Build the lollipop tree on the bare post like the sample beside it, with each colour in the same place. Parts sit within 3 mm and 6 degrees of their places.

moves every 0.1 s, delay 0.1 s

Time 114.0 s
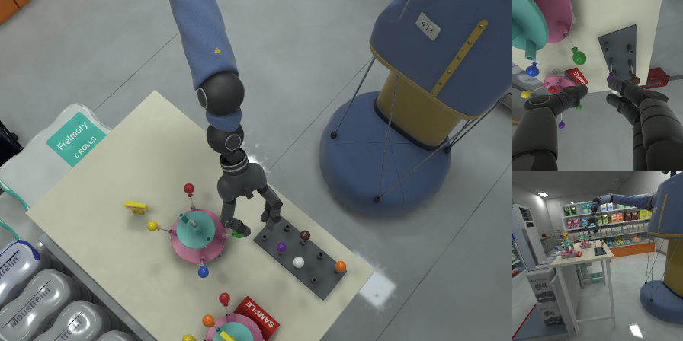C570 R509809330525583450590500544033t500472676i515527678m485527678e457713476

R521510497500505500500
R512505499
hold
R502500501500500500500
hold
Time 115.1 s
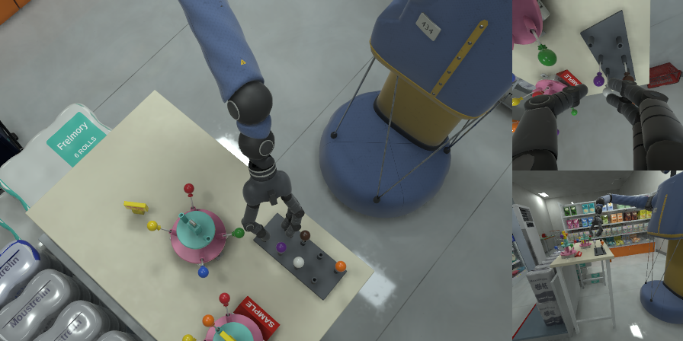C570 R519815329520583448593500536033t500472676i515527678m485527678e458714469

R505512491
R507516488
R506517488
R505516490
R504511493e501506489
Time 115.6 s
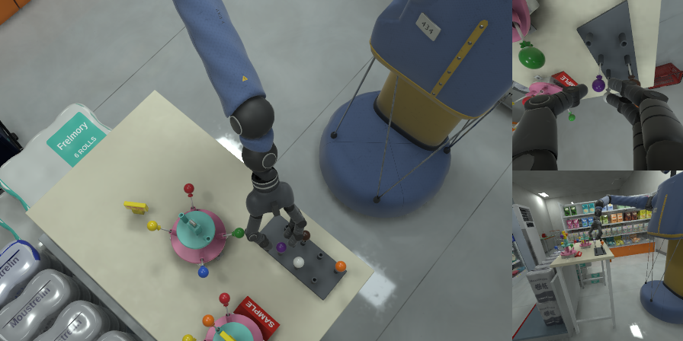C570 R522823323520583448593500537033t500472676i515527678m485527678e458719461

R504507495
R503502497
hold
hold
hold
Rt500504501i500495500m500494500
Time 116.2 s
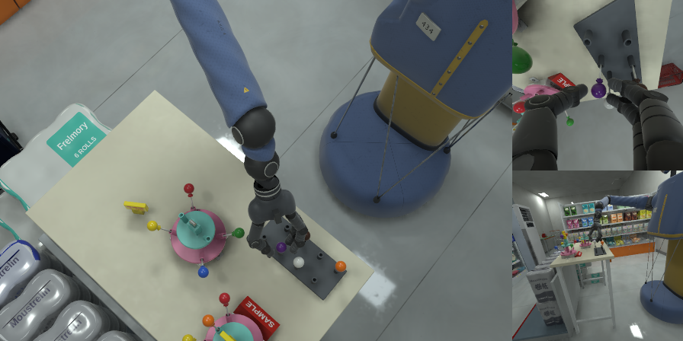C570 R522826321520583448593500536033t500472676i515527678m485527678e459719458

hold
Rt500504500i500495500m500494499
Rt500506500i500495500m500494500
Rt500506500i500495500m500494500
Ri500495500m500495500
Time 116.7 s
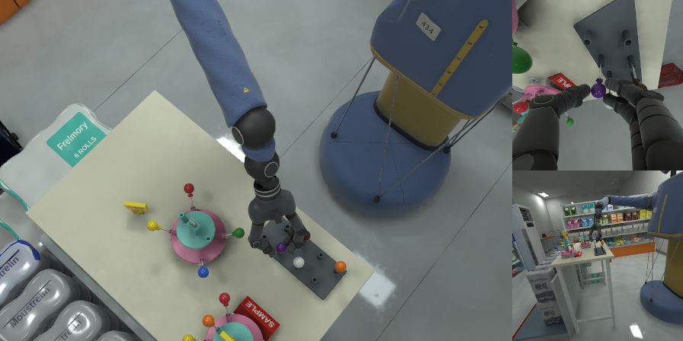C570 R522826321520583448593500536019t500478677i515521678m485519678e459719458

Rt500500499i500500499m500494500
Rt500507497i500495498m500495498
Rt500518493i500487495m500488495
Rt500528487i500479492m500482491
R501496500t500521491i500483494m500486494
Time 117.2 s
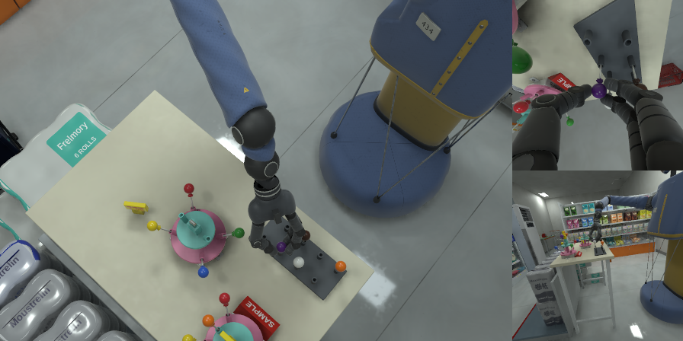C570 R522826321520583448593500536014t500481676i515520678m485515678e459719458

R501490500
R500481500500501501500i500482494
R498472500501502502500
R490467499502504504500t500521491i500481493m500485494e508476501
R479466497504507507500t500522490i500480492m500484493e512469497
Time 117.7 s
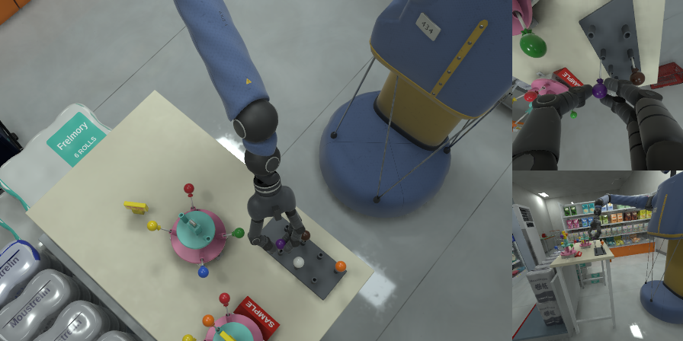C570 R521817321518584448594502534013t500481676i515520678m485515678e460715460

R470469496506510509500e516468490
R466474496507511511500t500525488i500478491m500482492e518469485
R464476496507512512500t500527487i500475490m500480491e520470481
R463476496507513512500e521471479
R465478496507513512500e522474477
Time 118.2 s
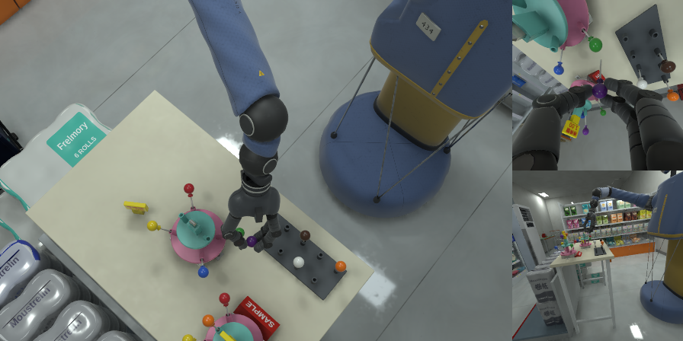C570 R500801319490590458597518515013t500482676i515520678m485515677e471695453

R467479496506512511500e522477476
R474483497505509510500
R483488498504506507500
R491494499502504504500
R497497500501502502500
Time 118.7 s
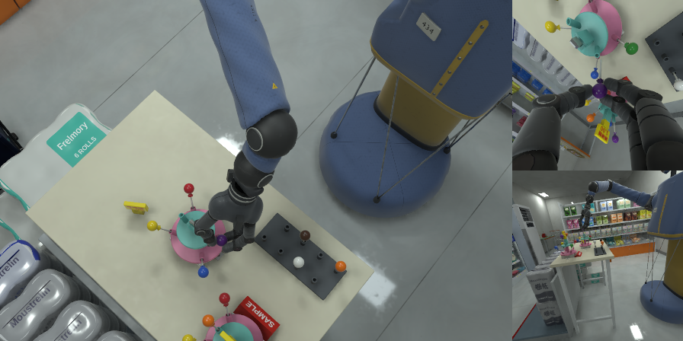C570 R486794317472590467595530502013t500482676i515519678m485515677e479686445

hold
hold
hold
hold
hold
hold
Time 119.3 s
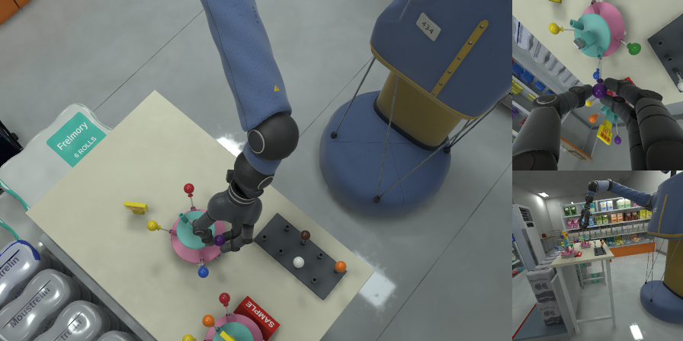C570 R486794318471590468595531502013t500482676i515519678m485515677e480686444

R500502500500500501500
R498506501
R497508501500500501500
R497508502
R499509503
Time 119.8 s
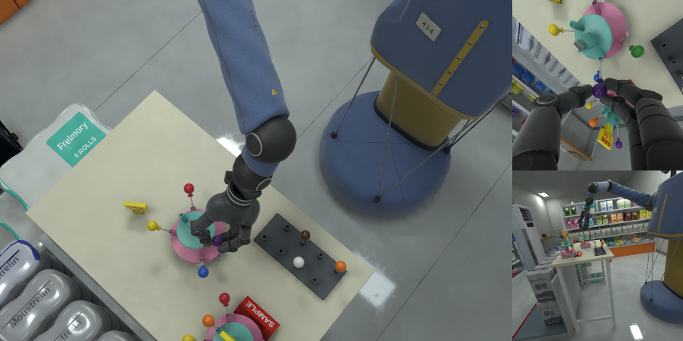C570 R485797318470590468595532502013t500482676i515519678m485515677e479687444

R499509503
R499508502
R499507502
R499505502
R500503502
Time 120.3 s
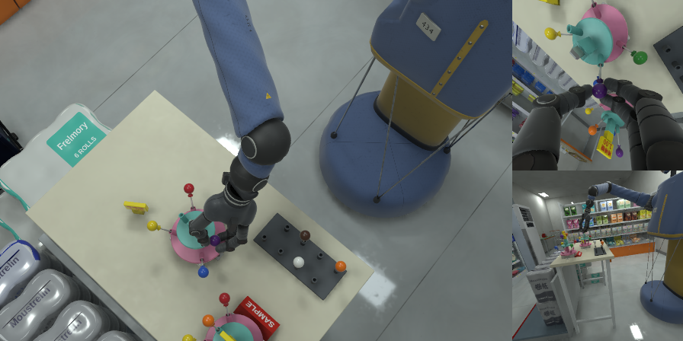C570 R483802319470590468595532502013t500482676i515519678m485515677e477690444

R501501501
hold
R501499500501500500500
hold
hold
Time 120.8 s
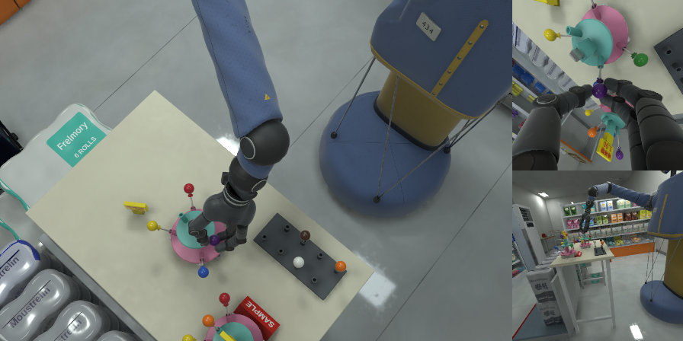C570 R483803319470590469595532502013t500482676i515519678m485515677e476691444

Rt500520491i500481493m500485494
Rt500507497i500493498m500495498
Rt500499500i500501500m500501500
Rt500498500i500502500m500502500
Rt500497500i500503500m500503500
Rt500496500i500504500m500504500
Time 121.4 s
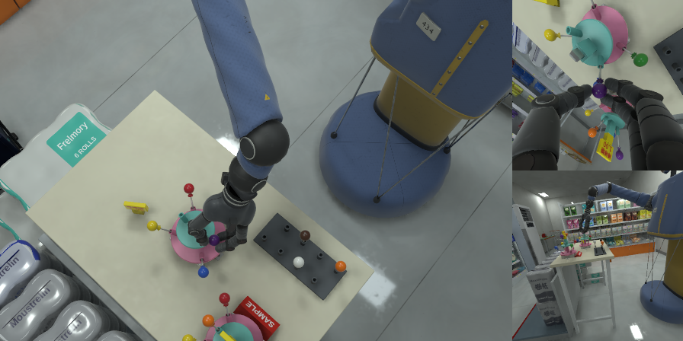C570 R483803319470590469595532502018t500479676i515522678m485517678e477691444

Rt500492500i500507500m500511500
Rt500494500i500504500m500509500
hold
hold
R502498500
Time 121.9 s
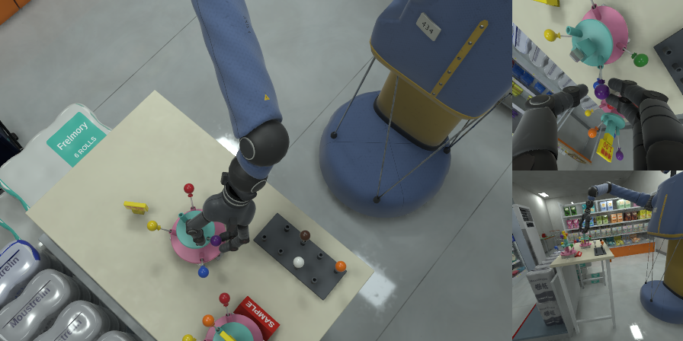C570 R483803319470590469595532502033t500472676i515527678m485527678e477691444

R503493502
R507488504e502494504
R519484505498501499500e504491505
R533485505497503498500
R544494503495505497500
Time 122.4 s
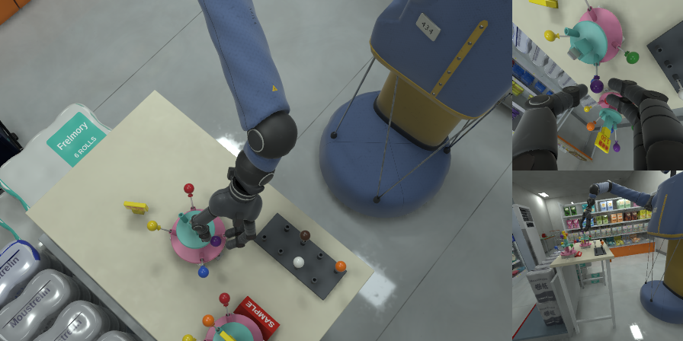C570 R490798322471590467595531500033t500472676i515527678m485527678e478686446

R551504498494506495500
R554511496494507494500e503506484
R554513496494507494500e505505481
R554513497493506494500e505507480
R554513497493506494500
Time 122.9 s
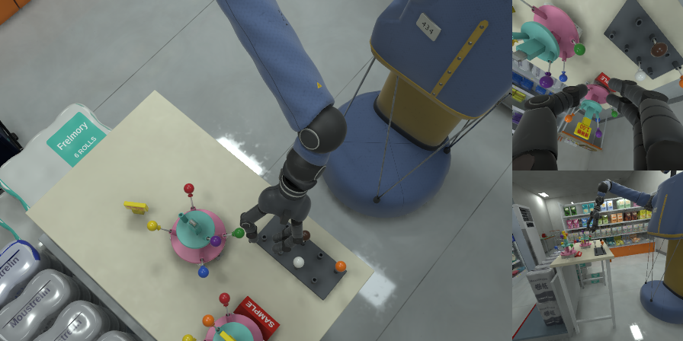C570 R519804321475588460597520484033t500472676i515527678m485527678e482688437

R553512496493506494500
R554513496493507495500
R554513496494507495500e515507469
R553513496494506494500e517506470
R549512497494505495500e516507472
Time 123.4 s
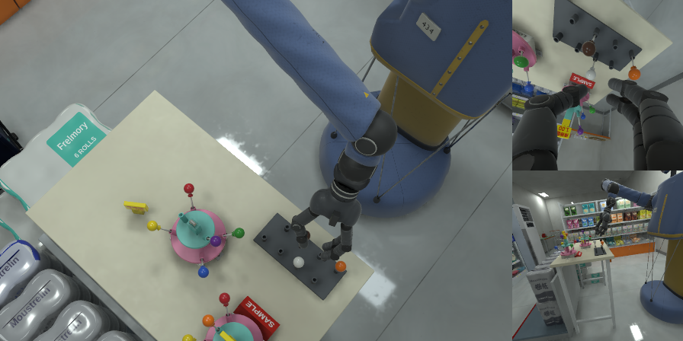C570 R548811319478585452595507470033t500472676i515527678m485527678e491691420

R543510498494505496500e516507473
R531507499496504497500e511506481
R519504499498502498500e505505489
R509501500e500504496
R503499500e496503501
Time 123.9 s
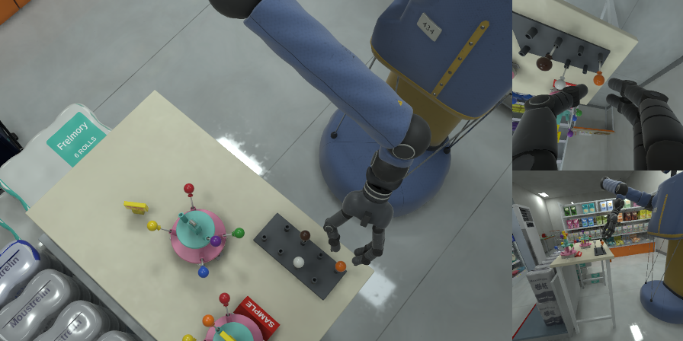C570 R562815318479583448593501464033t500472676i515527678m485527678e498692410

Re496503502
hold
R502499500500500500500
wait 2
R500502498
R499506496
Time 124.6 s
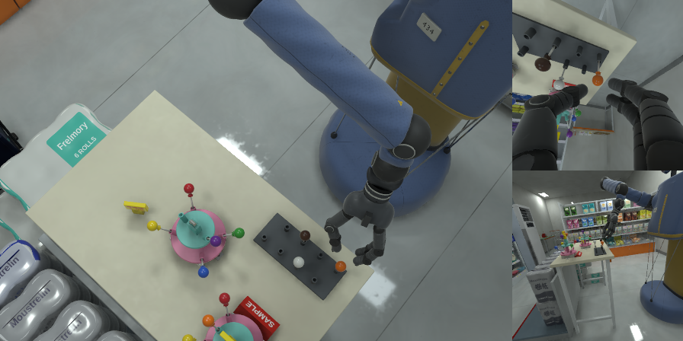C570 R562815318480583448593500464033t500472676i515527678m485527678e497693410

R498513493
R496518490
R496517489e494516494
R498515491e495513495
R499511493e496511496
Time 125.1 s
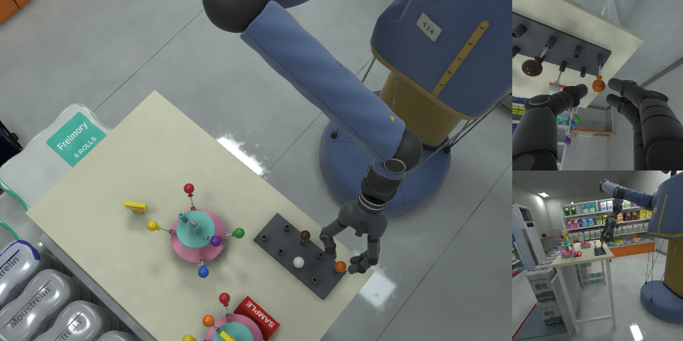C570 R560823313480583448593500464033t500472676i515527678m485527678e496700406

R499507495e497509497
R501503498e497505499
hold
hold
hold
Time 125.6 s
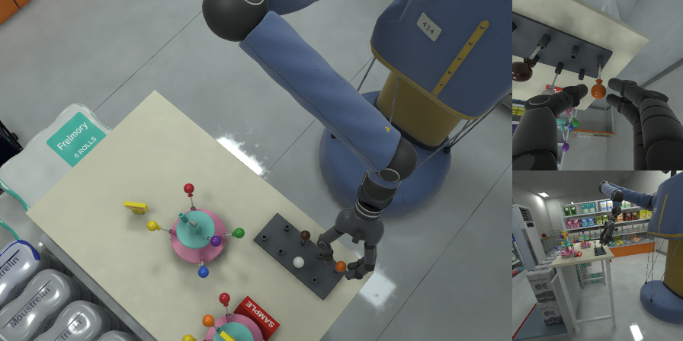C570 R559826311480583448593500464033t500472676i515527678m485527678e496702405

Rt500504501i500494500m500496501
R501499500
Rt500504500m500495500
Rt500506500i500494500m500494500
Rt500506500i500494500m500494500
Ri500494500m500494500
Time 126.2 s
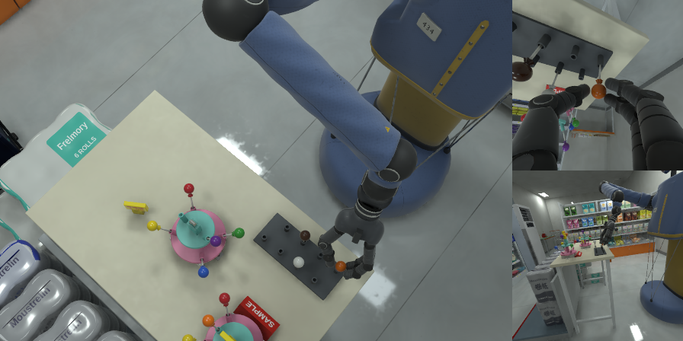C570 R559826311480583448593500464021t500477677i515520678m485521678e496702405

Rt500500499i500499500m500494500
Rt500507497i500494498m500495498
Rt500519492i500486494m500488494
Rt500524490i500483493m500485493
R502495500t500522491
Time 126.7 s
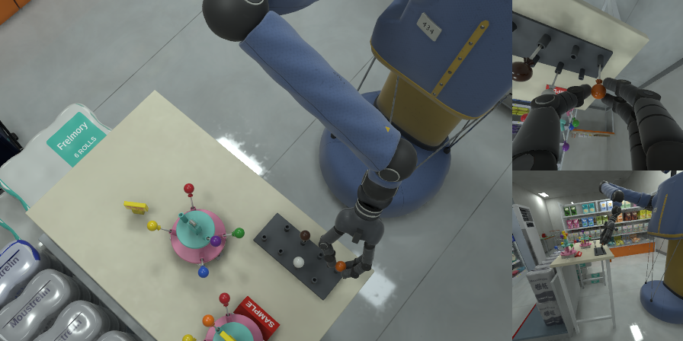C570 R559826311480583448593500464015t500480676i515518678m485517678e496702405

R502489500
R500480501t500520491i500483493m500485494
R497470502500500499500e495485517
R489466505499502498500e489483525
R478468509499503498500e480488533
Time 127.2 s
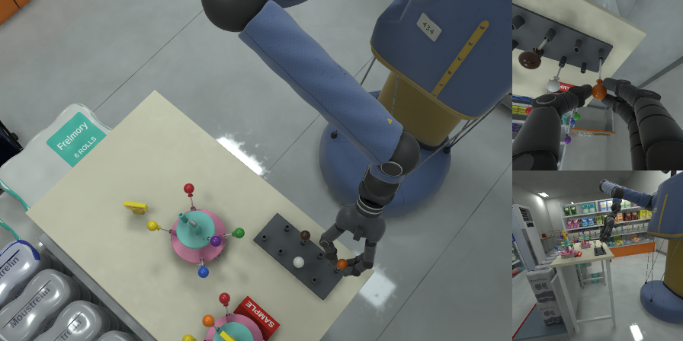C570 R558818312480583448593500464014t500481676i515518678m485517678e496697409

R468472512498504497500e474494539
R461478514498506496500e470500543
R457482515498506495500e468504547
R454486517498506495500e468508549
R452488518498507495500e469511550
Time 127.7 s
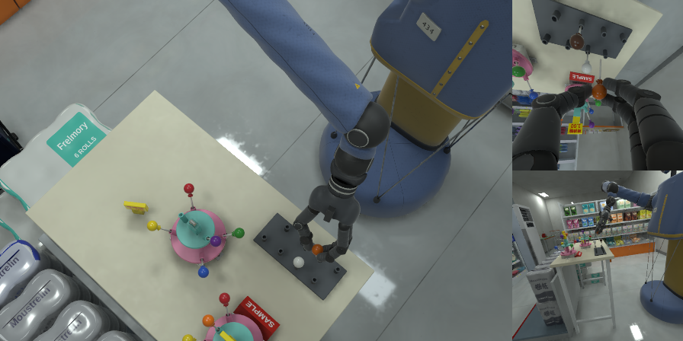C570 R540805318481583447589492456014t500481676i515518678m485517678e482693431

R452489518498507495500e470514551
R450489518497507495500e473515552
R450490519497507495500e476515552
R451490518498507495500e479516550
R451489518498507495500e482517548
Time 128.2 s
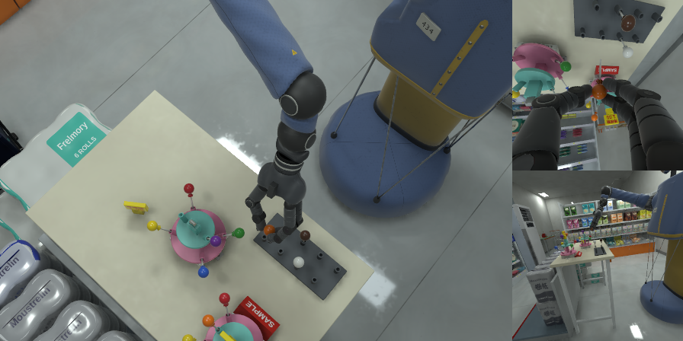C570 R512799327483582445581481445014t500481676i515518678m485517678e467699459

R451489518498507495500e484516548
R450489518497507496500e487516546
R451489519497507496500e489517544
R450489519497508495500e491517542
R450489519498508495500e492517539
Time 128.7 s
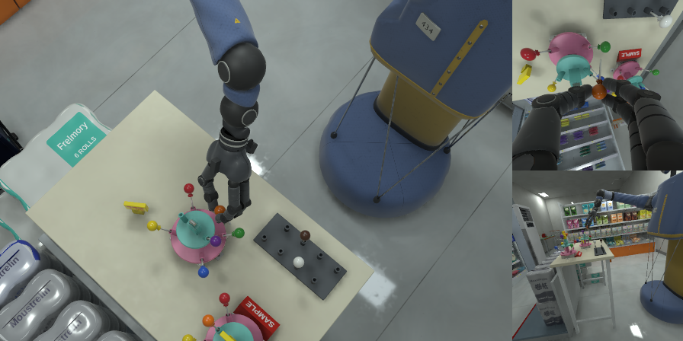C570 R481793338484581444570469436014t500481676i515518678m485517678e458708489

R450491518498507495500e494516535
R454496516497507495500e495517531
R459503513497507496500e496516524
R472508508498505497500e496515514
R489511502
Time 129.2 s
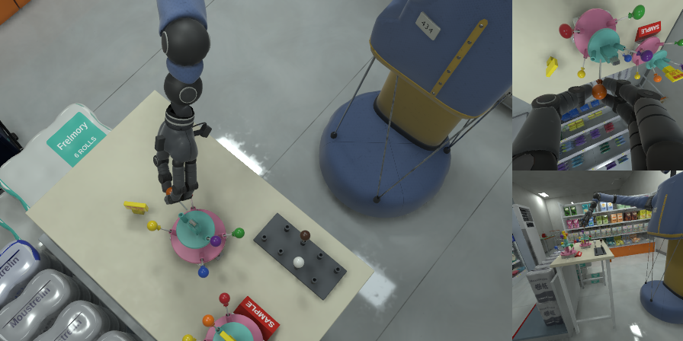C570 R455792346484580442558460429014t500481676i515518678m485517678e455716503

R500509498500501500500t500521491i500482493m500484494
hold
hold
R502498501
hold
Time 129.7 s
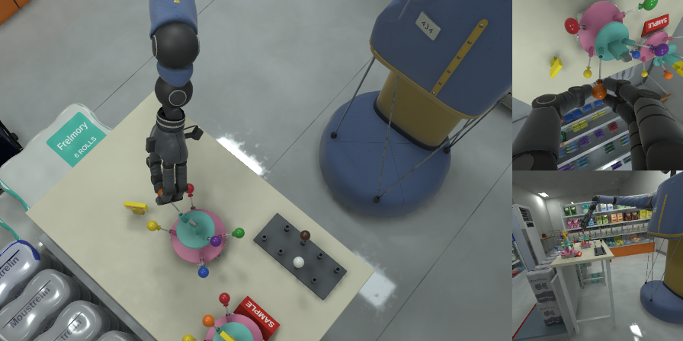C570 R453795346484580442556459428014t500481676i515518678m485517678e455717503

hold
hold
hold
hold
R504501498500500501500
R506503497499501503500
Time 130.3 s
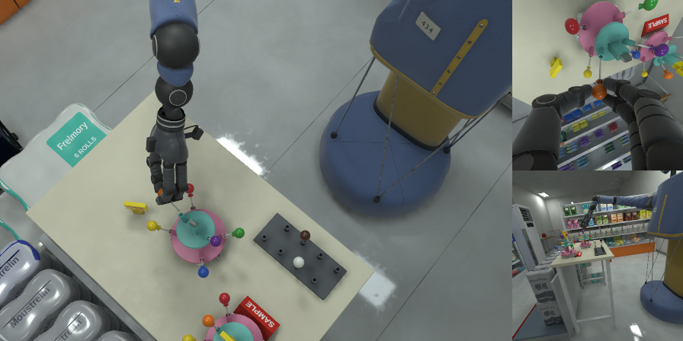C570 R454796345484580442557459428014t500481676i515518678m485517678e455717502

R506506496
R505507496500501502500
R505508497
R505508497
R505507498
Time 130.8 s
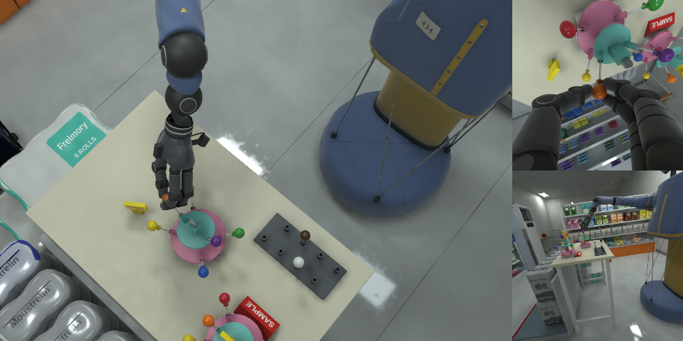C570 R456801343481579442557461428014t500481676i515518678m485517678e454718499

R504506498
R504505498
R504504498
hold
Rt500522490i500481492m500483493
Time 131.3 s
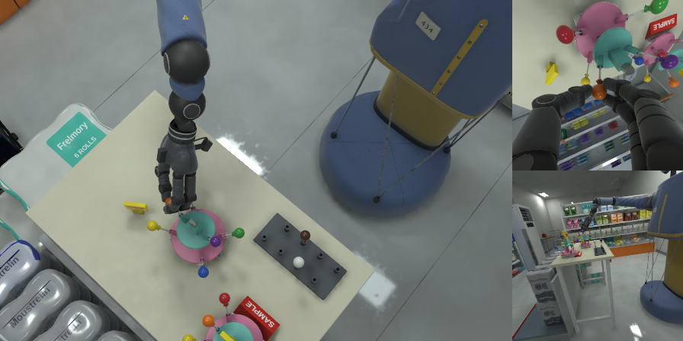C570 R457804342480579442557461428014t500481676i515517678m485517678e454720498

Rt500525488i500478490m500481492
Rt500528486i500476489m500478490
Rt500521491i500482493m500484494
Rt500507497i500494498m500494498
Rt500499500i500501500m500501500
Rt500498500i500502500m500502500
Rt500497500i500503500m500503500
Rt500496500i500504500m500504500
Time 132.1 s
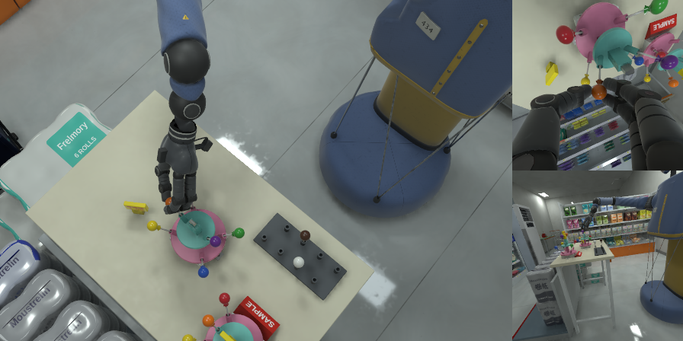C570 R457804342480579442557461428018t500479676i515519678m485519678e454720498

Rt500492500i500508500m500508500
Rt500494500m500507500
hold
Rt500500501i500502500
R502498501
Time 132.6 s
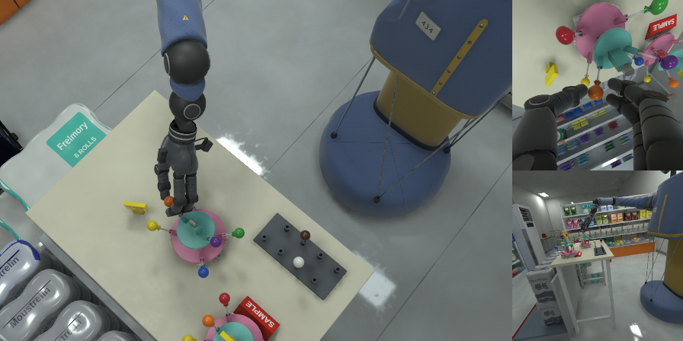C570 R457804342481579442557461428033t500471676i515527678m485527678e454720498

R503494504e501498505
R503488507e502495507
R500481511503503498500e503491505
R495476513506507496500t500500499e504487499
R489478509508510494500e505483488
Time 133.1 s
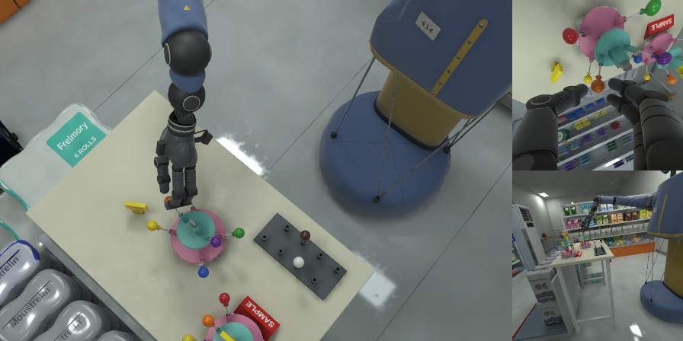C570 R456798346480581445554461425033t500472677i515527678m485527678e455717500

R483484504510512492500e505483478
R480492501511512491500e505485471
R480499499511513492500e505488468
R480506500511513492500
R480513501511513492500
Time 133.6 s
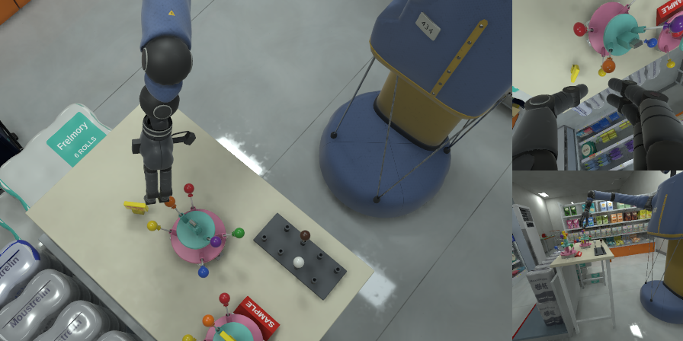C570 R445795348484593467527472408033t500472676i515527678m485527678e458707485

R480520500510513493500
R480526500510513493500
R481530500511513492500e504506458
R481532500511512492500e508501455
R482531499509511494500e508505457
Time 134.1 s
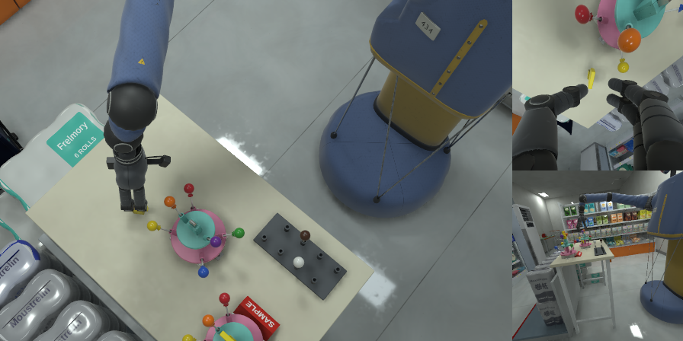C570 R434809349493599487503488401033t500472676i515527678m485527678e460709469

R484530500508510495500
R489522501506508496500
R494513501504505498500
R498505501
R501500500
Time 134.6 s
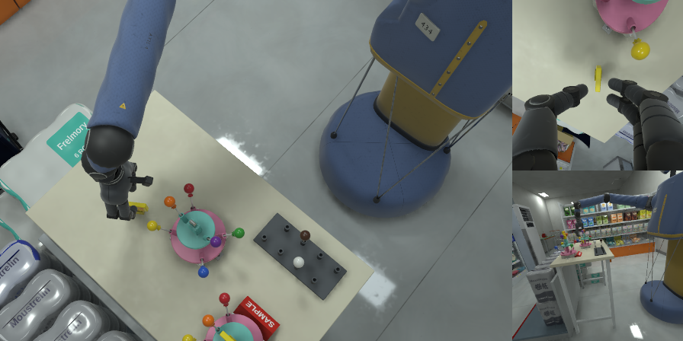C570 R427822349500600500488500401033t500472676i515527678m485527678e463714452

R502498500500500500500
hold
hold
hold
hold
R501503500t500503500i500496500m500496500
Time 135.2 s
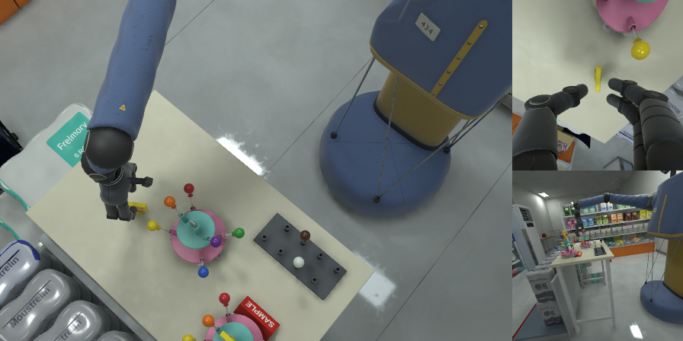C570 R427822349501600500488500401033t500472676i515527678m485527678e463714451

R501509500i500497499m500497499
R500517499500499501500t500512496i500490497m500491497
R500521499t500502499i500497499m500498499
R500522499t500511497i500491498m500492498
R501519500t500496503i500503502m500502502
